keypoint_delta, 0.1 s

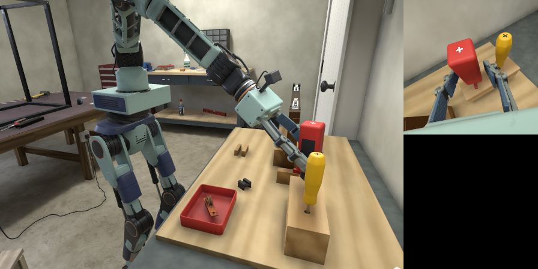R 224 230 475, 61 62 -50, -63 0 -78, 65. Camera 398, -1 35 94, 100 3 0

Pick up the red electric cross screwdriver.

R500501500501499500501499500
